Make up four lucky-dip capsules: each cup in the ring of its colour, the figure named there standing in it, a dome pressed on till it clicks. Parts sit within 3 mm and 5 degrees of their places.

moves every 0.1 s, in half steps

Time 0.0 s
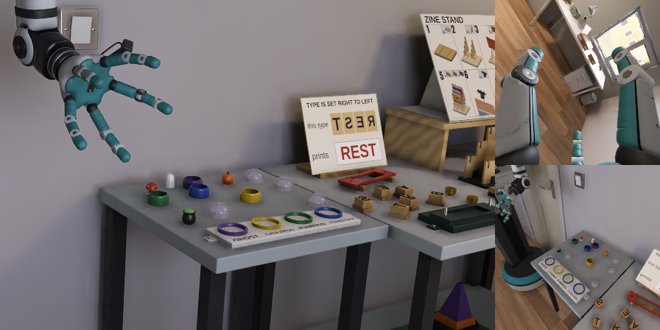C515 R452566579570529435433495426158t500410647i585472647m553573647r447573647l415472647e396449603

R501498496
B502500500
B508499500
R500500498 B516497500
B524496500
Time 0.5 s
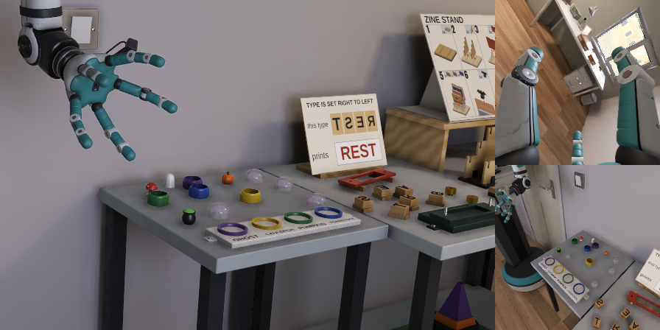C515 R455566581570529435433495426158t500410647i585472647m553573647r447573647l415472647e398448605

B531495500
B538494500
R502500500 B543492500
B547492500
B549492500
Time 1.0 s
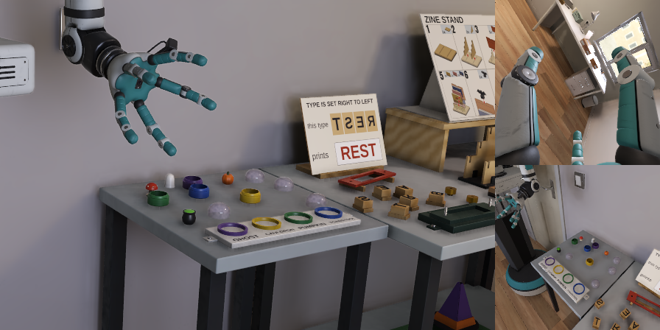C515 R472566596570529435433495426158t500410647i585472647m553573647r447573647l415472647e414449619

B551492500
B552491499
B552491499
B550491500
B546492500
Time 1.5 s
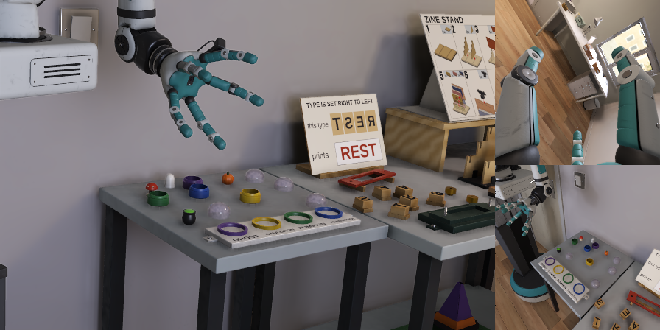C515 R493567614570529435433494426158t500410647i585472647m553573647r447573647l415472647e435449637

B541493500
B536494500
B529495500
B522497500
B515498500
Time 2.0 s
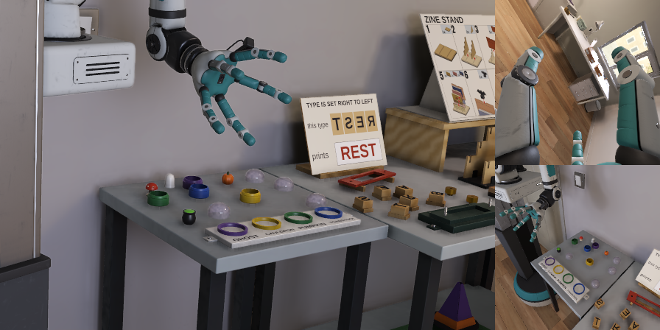C515 R505567624570529435433494426158t500410647i585472647m553573647r447573647l415472647e449448648

hold
hold
hold
hold
hold
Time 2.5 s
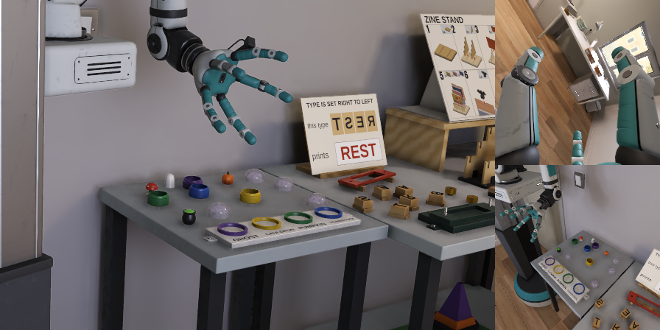C515 R506566625570529435433495426158t500410647i585472647m553573647r447573647l415472647e450448649

hold
hold
hold
hold
R500504498
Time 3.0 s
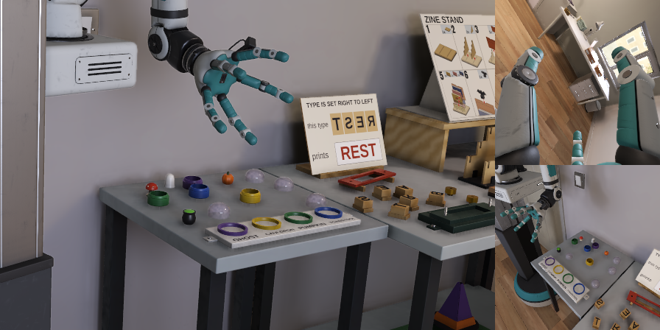C515 R506566625570529435433494426158t500410647i585472647m553573647r447573647l415472647e450449650

R500518498e500518500
R500532498e498534498
R499544496e500544500
R499552496e507552508
R501550496e505548505
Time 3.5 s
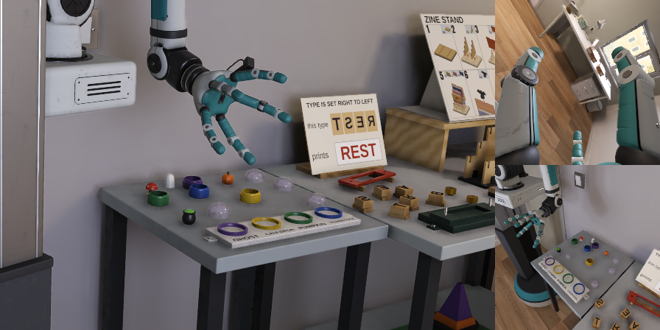C515 R506578625570529435433494426158t500410647i585472647m553573647r447573647l415472647e451458651

R500544498e502544502
R498540498e500540500
R499538496e498540500
R501538496e500540498
R500538498e500540500
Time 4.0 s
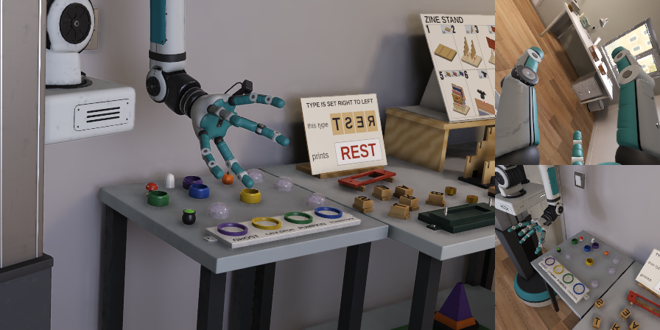C515 R506589625570529435433494426158t500410647i585472647m553573647r447573647l415472647e451469651

R500536498e498538500
R500536498e498538498
R499532496e495534493
R499520496e492522490
hold
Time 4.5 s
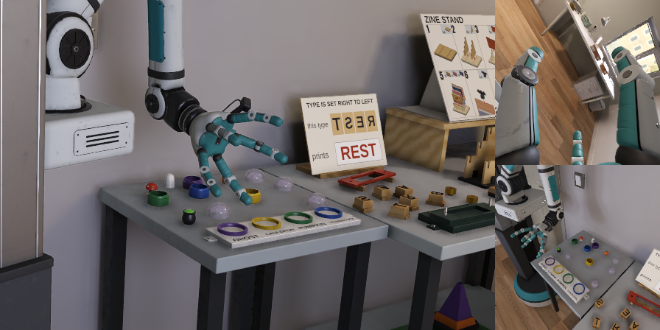C515 R506596625570529435433494426158t500410647i585472647m553573647r447573647l415472647e450478650

hold
hold
hold
R500500498
R500500502t500503500i497501500m498498500r502498500l503501500
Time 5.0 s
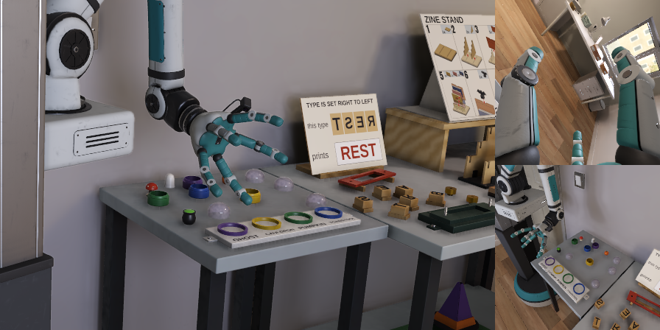C515 R506596625570529435433494426158t500410647i585472647m553573647r447573647l415472647e450479650

R500500508504502501500t500506500i494502500m496495500r504495500l506502500
R502500519508506502500t500509500i491503500m495492500r505492500l509503500
R502502529512512500500t500510500i490503500m494491500r506491500l510503500
R504502540516516501500t500509500i490503500m494491500r506491500l510503500
R504502550520518502500t500507500i490503500m494492500r506492500l510503500
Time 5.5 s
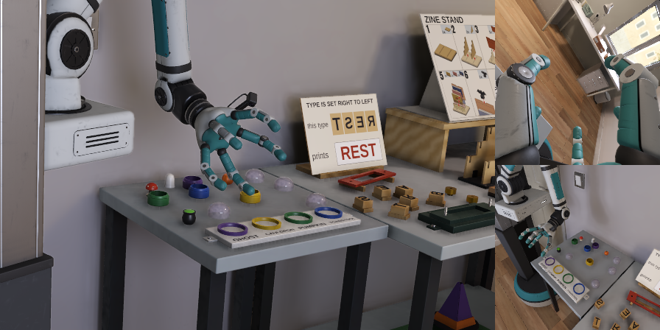C515 R507597633563536432426501432135t500424647i571477647m544561647r456561647l429477647e449478650

R505502554524520503500t500505500i490504500m494491500r506491500l510503500
R505502552526522501500t500505500i490504500m493491500r507491500l510504500
R506500550526524501500t500506500i490504500m493491500r507491500l510504500
R506500550526524503500t500508500i490503500m493491500r507491500l510504500
R506500548526522503500t500508500i489503500m494491500r506491500l511503500
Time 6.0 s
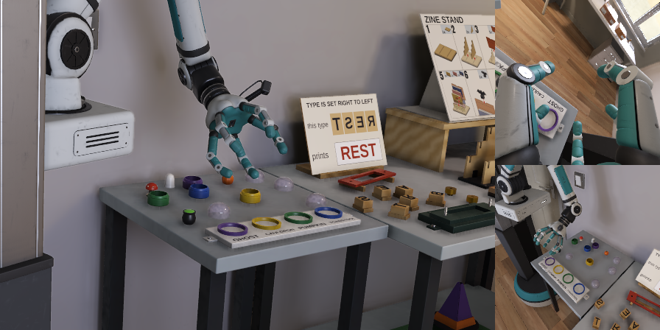C515 R508598648548554430414513451107t500434647i557482647m535548647r465548647l443482647e448477649

R505502546526522501500t500509500i489503500m493491500r507491500l511503500
R505500544526524501500t500509500i489503500m493491500r507491500l511503500
R506500542526524503500t500509500i489504500m493490500r507490500l511504500
R506500540526522503500t500509500i489504500m493490500r507490500l511504500
R504502540526522501500t500509500i488504500m493491500r507491500l512504500
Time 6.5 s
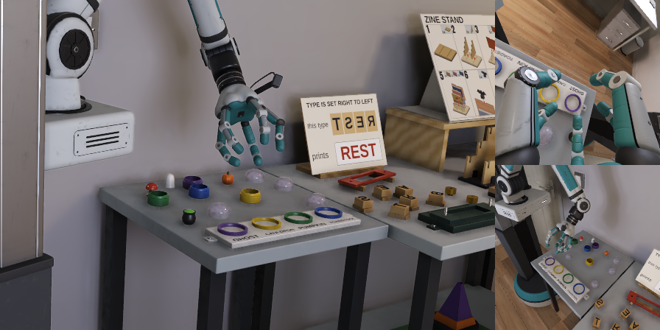C515 R508599661532570437406520474075t500447647i541487647m525534647r475534647l459487647e449477648

R504500540528524502500t500510500i494502500m497495500r503495500l506502500
R504500540528524504500t500511500i495501500m497496500r503496500l505501500
R506500540526522503500t500511500
R506502540526522501500t500503499i494502498m496495498r504495498l506502498
R504502540526524501500t500509497i486505495m491488495r509488495l514505495
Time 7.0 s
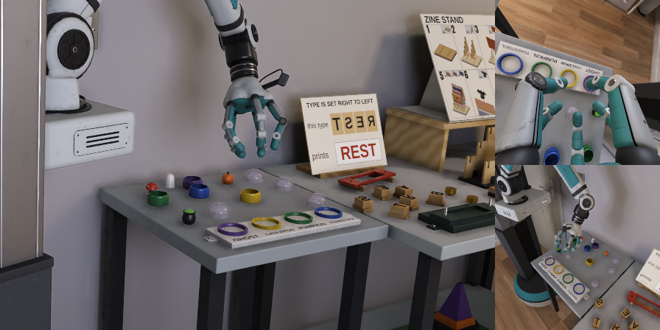C515 R509600671520583449402522498057t500461647i534489647m521528647r479528647l466489647e451477646

R504502540526524503500t500503500i501500500m500501500r500501500l499500500
R504502540526524503500t500505499i497501499m499498499r501498499l503501499
R504504542526524501500t500499501i507498502m505506502r495506502l493498502
R503504544528522502500m503504501r497504501
R503504544528522504500t500499501
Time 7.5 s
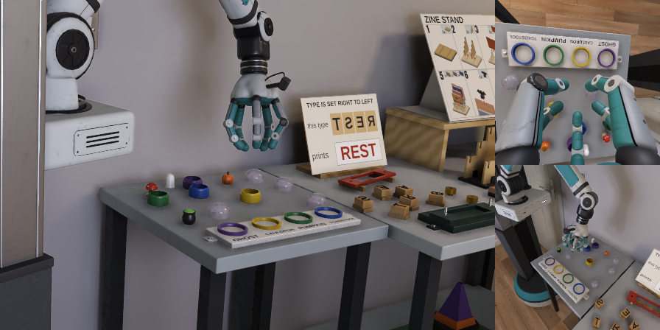C515 R510602685508595469405516526053t500464646i532490646m520528646r480528646l468490646e453477645

R505506544526524503500
R507508546526524501500
R504510550526522501500
R503512552526522501500
R502516549524520503500
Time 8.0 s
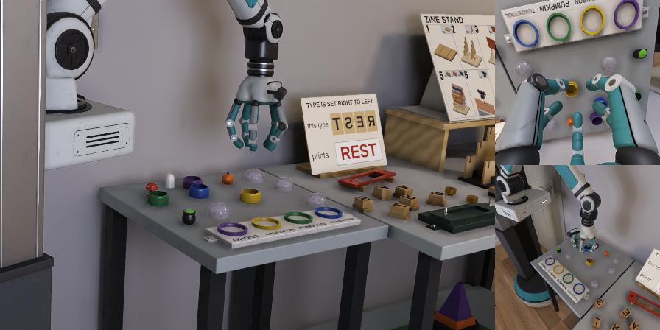C515 R511605700501600491413506549055t500464647i534489646m521529646r479529646l466489646e456479646

R503518544522518503500
R505518536516512501500
R503516527508506500500
R499512516
R499504506
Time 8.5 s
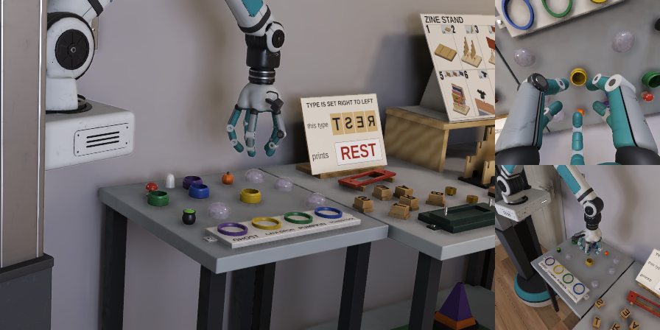C515 R511609708500600500417500555055t500464647i534489646m521529646r479529646l466489646e458482649

R500500500
hold
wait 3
R499498496
R499498494
hold
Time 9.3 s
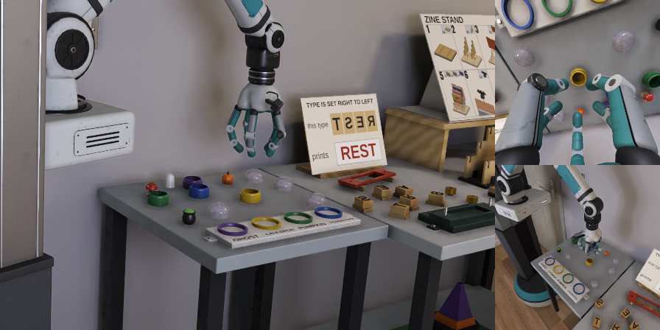C515 R511610708500600500417500555055t500464647i534489646m521529646r479529646l466489646e458482649

hold
hold
R496512497
R495532497
R495564497
R496584497
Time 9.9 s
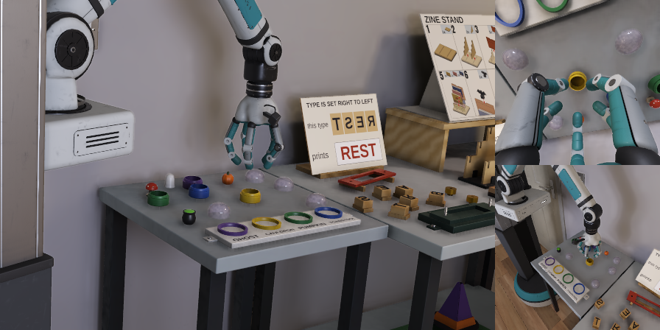C515 R511620707500600500417500555055t500464647i534489646m521529646r479529646l466489646e460486651

R496590497
R498580498t500502500i499500500m500499500r500499500l501500500
R499558496t500505500i496501500m498497500r502497500l504501500
R499534496t500505500
R500512498t500505500i496501500m497497500r503497500l504501500
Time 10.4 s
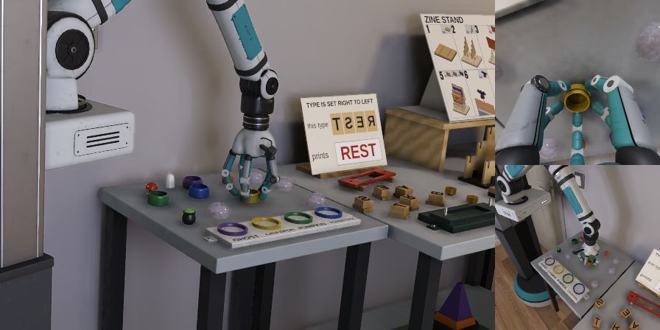C515 R510636707500600500417500555049t500468647i531490646m520527646r480527646l469490646e465496657

Rt500505500i496501500m497497500r503497500l504501500
R500498498t500505500i496501500m498497500r503497500l504501500
Rt500500499i496501500m501500500r499500500l501500500
Rt500504498i495501498m497496498r503495498l505502498
Rt500508496i490503495m493491495r507490495l510503495
Rt500512495i486505493m490487493r510486493l515505493
hold
R500496498m491488494
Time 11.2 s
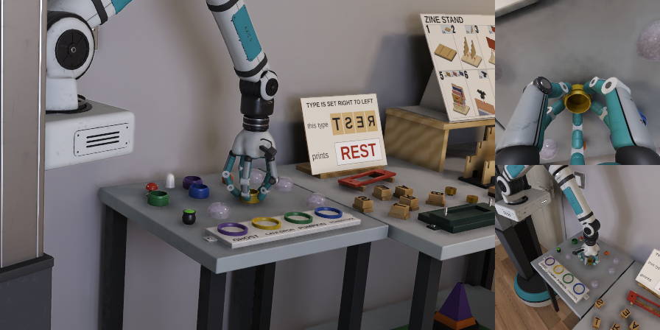C515 R510636707500600500417500555043t500472646i527491646m518524646r482525646l472491646e466496657

R499484494
R501470484
R507466455
R512468423
R517478401
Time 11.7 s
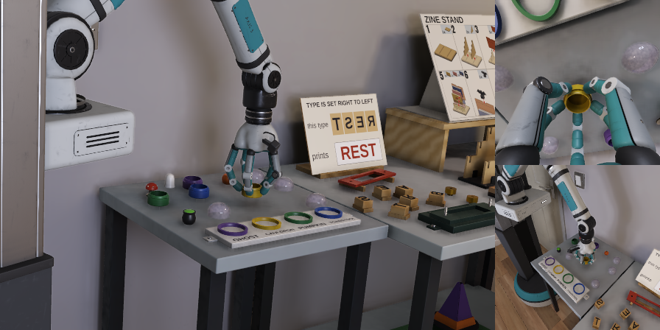C515 R512630699500600500417500555043t500472646i527491646m518524646r482525646l472491646e465489651

R518486393
R519492392
R517494391
R516498395
R515500401
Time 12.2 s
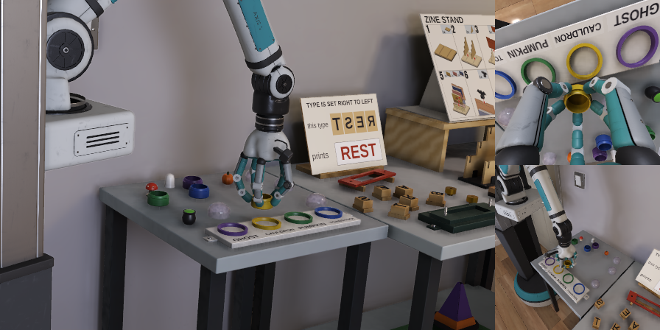C515 R516628670500600501417500555043t500472646i527491646m518524646r482525646l472491646e468482637

R512502423
R507502448
R503502474
hold
hold
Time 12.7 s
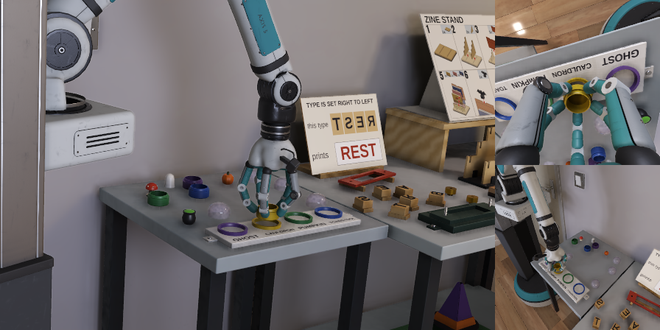C515 R518629658500600500417500555043t500472646i527491646m518524646r482525646l472491646e469481631

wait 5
R498498500
hold
hold
hold
R500506500
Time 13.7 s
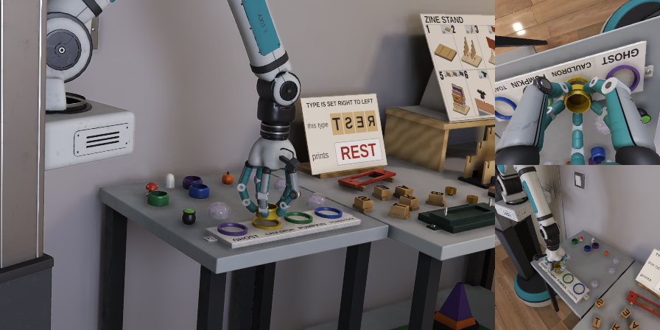C515 R518629659500600500417500555043t500472646i527491646m518524646r482525646l472491646e469481632

R500512500
R498514500
R498512500t500510496i487504494m490489494r510488493
R498510498
R498510498
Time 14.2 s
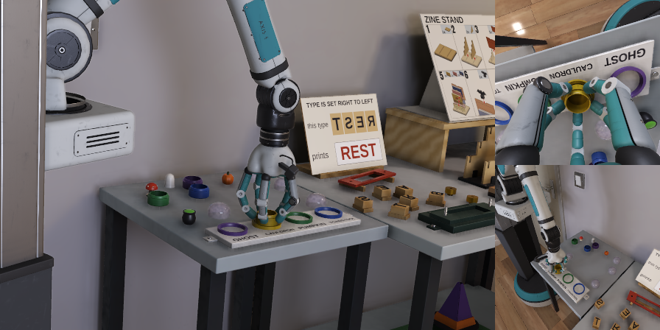C515 R518632659500600500417500555043t500472646i527491646m517524646r482525646l472491646e471483633

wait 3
Rt500505498i493502497m495494497r505493497l507503497
Rt500501500i499500500m500499500r500499500l501500500
Rt500499500i501500500m500501500r500501500l499500500
Rm500501500r500501500
Rt500499500i501500500m500501500l499500500
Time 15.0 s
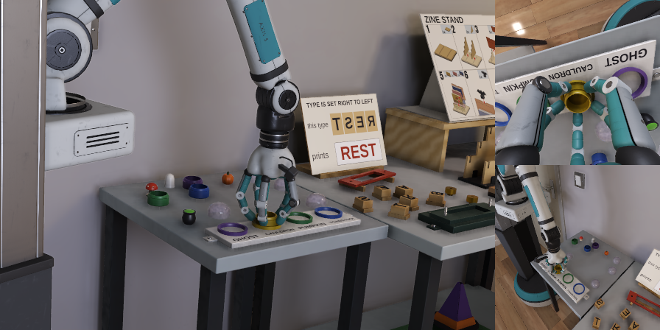C515 R518633659500600500417500555047t500470647i529491646m518526646r481526647l471491646e472483633

Rt500499500r500501500
Rt500496500i504499500m502503500r498503500l496499500
hold
Rt500496500i503499500l497499500
R500494500m501501500r499500500
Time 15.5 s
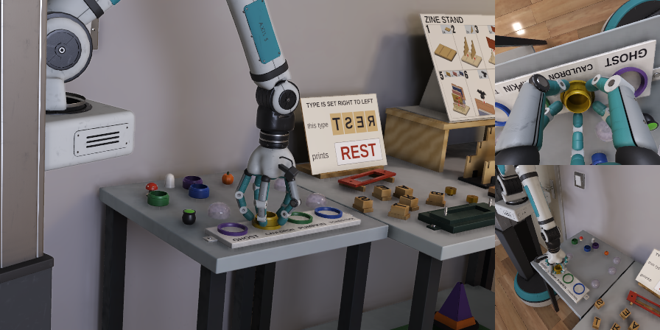C515 R518633659500600500417500555054t500466647i533490646m520529646r480529647l467490646e472483633

R498480500i501499500
R492464507500502500500t500499500
R475454532500506500500
R455452558500512500500i501500500l499499500
R441462578500522500500
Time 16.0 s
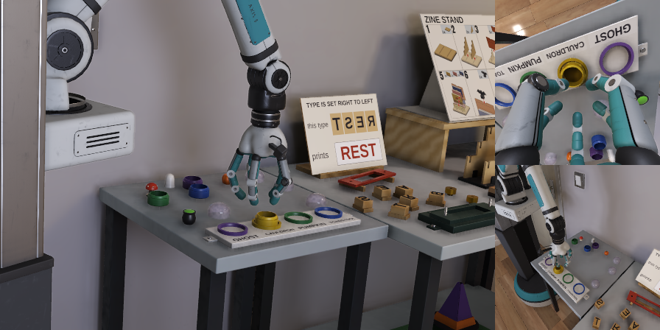C515 R513624666501600500419500559055t500464647i533489646m521529646r479529647l467489646e464478634

R433476586500530500500
R432488590502536502500
R434492590502538502500
R435494589502540500500
R433496588502540500500
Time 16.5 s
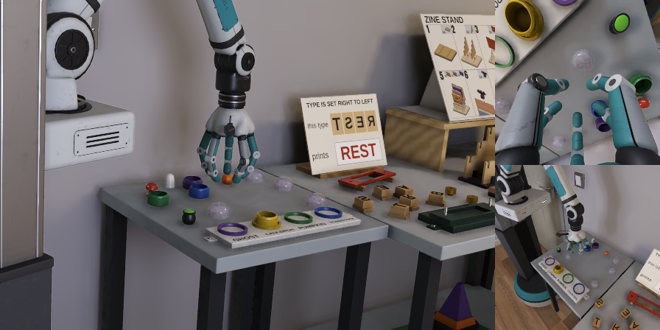C515 R494621692501600500446500584055t500464647i534489646m521529646r479529647l466489646e454477644

R433498586502536500500
R438500583500532500500
R452502564500522502500
R467502542502514502500
R484502519
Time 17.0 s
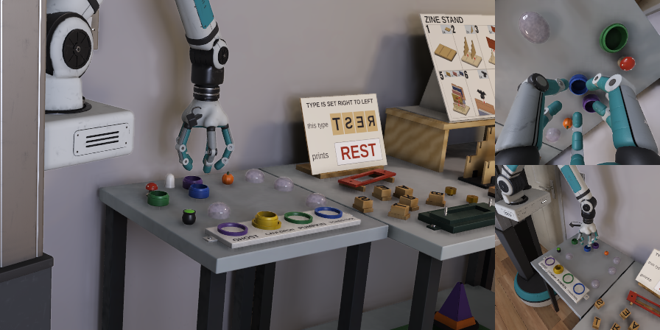C515 R481621709500600499465501594055t500464647i534489646m521529646r479529647l466489646e447480654

R495498505502502500500
R500498498
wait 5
R501498496
hold
hold
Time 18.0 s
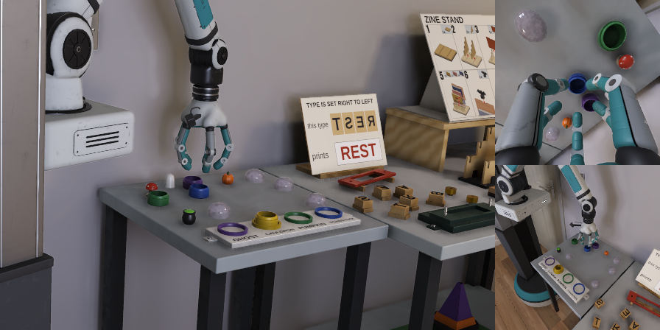C515 R481621710500600500465500594055t500464647i534489646m521529646r479529647l466489646e447480654

hold
R501512496
R501530496
R500550498
R500560498t500502500i499500500m500499500r501499500l501501500
R500552498t500505500i496501500m498496500r503496500l504502500
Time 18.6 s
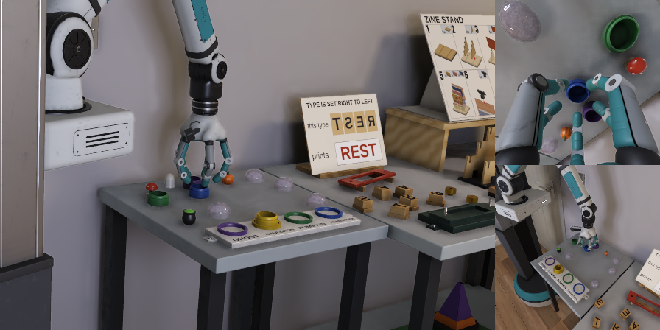C515 R481631710500600500465500594055t500465647i534489646m521529646r479529647l466489646e450486659

R501532496t500505500
R501512496t500505500i496501500m497497500r503496500l504501500
R498502498t500505500i496501500m497497500r503496500l504501500
Rt500501500i496501500m499499500r501498500l504501500
Ri499501500m500501500r500500499l504501500
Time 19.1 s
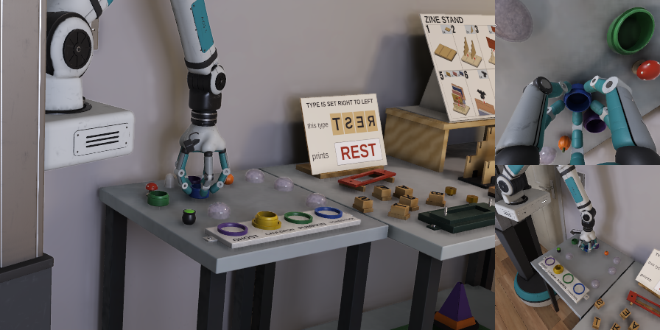C515 R481636710500600500465500594046t500470647i529490647m518526647r482525647l471491647e451488661

Rt500504499i497501499m498497499r503496498l503501499
Rt500509497i491503496m494492496r507491496l508503496
Rt500512495i486504494m491487494r510487494l513504494
Rt500512494i485505493m490486493r510486493l514504493
R503496496t500512495l513504494
R507484495
R516470491r510487493
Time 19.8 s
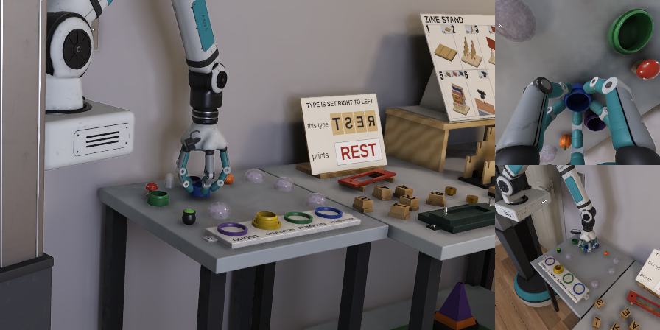C515 R482634710500600500465500594042t500472646i528491646m517524646r483524646l473491646e451488660

R547466481
R578472469
R598480461
R606486461
R607492459
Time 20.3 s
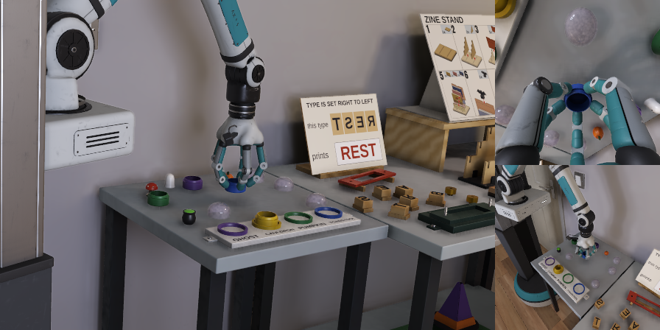C515 R504628702500600500465500594042t500472647i528491646m517524646r483524646l473491646e460487653

R605494458
R604494460
R606496461
R607496459
R605498458
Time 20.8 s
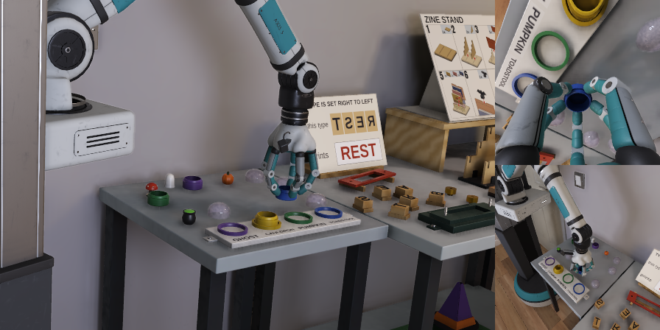C515 R533627691499600500465500594042t500472647i528491646m517524646r483524646l473491646e473494647

R602498462
R595500465
R576502471
R552504478
R525500489
